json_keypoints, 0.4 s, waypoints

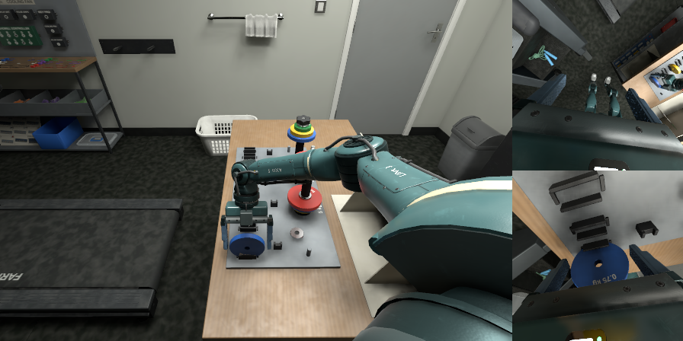R 453 -281 54, -35 24 -91, -59 -81 1, 110. L 547 180 496, 0 0 -100, 0 -100 0, 110. Base. Head -36 39. Camera 99 -51 657, 63 -46 -63, -59 -81 0
{"right": {"points": [494.7, -309.7, 162.3, 491.6, -228.0, 53.1, 415.0, -333.0, 54.0]}, "left": {"points": [547.0, 179.7, 615.9, 547.0, 114.7, 495.9, 547.0, 244.7, 495.9]}, "base": [0.0, 0.0, 0.000], "head": [-0.633, 0.677]}

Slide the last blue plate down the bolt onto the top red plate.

{"right": {"points": [494.2, -310.7, 162.7, 479.9, -244.6, 53.8, 426.8, -317.3, 53.9]}, "left": {"points": [547.0, 179.7, 615.9, 546.9, 114.6, 496.0, 546.9, 244.6, 495.9]}, "base": [-0.2, -0.2, 0.000]}
